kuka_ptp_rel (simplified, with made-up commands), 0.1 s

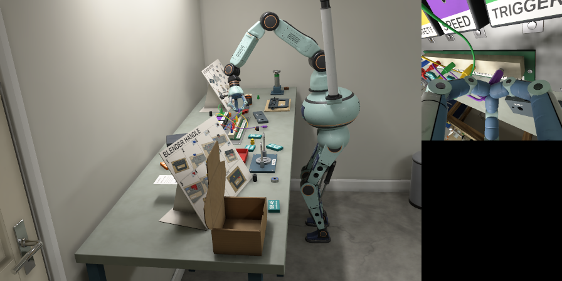R joints -12 38 102 45 49 110, 442 240 927, -18 52 -83, -70 -67 -27, 1, tips 0 -10 132, 5 2 130, -8 5 132. Torso joints 306. Base. Camera 50 2565 1629, 22 -91 -34, -97 -21 -9

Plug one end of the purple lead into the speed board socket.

PTP_REL {A1 -0.03, A2 0.24, A3 0.04, A4 0.18, A5 -0.21, A6 -0.24}
GRIP(0.4)
SET_thumb({thumb_x 0.0, thumb_y 1.5, thumb_z -1.5})
SET_index({index_x -2.0, index_y -1.0, index_z -2.5})
SET_middle({middle_x 2.0, middle_y -1.5, middle_z -2.5})
